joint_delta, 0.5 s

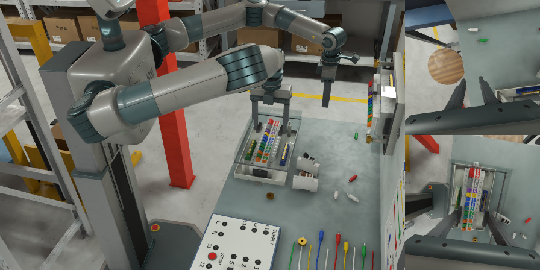R joints 111 -2 -114 96 -69 65 4, 514 114 153, -1 0 -100, 100 -9 -1, 89. L joints 93 44 -101 77 -86 82 27, 704 368 111, 0 0 -100, -10 -100 0, 39. Torso joints 769. Base. Camera 624 -988 977, -25 76 -61, 97 24 -9

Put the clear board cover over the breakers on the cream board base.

R459449480473467470533485 L500500500502500500502500 B500500500
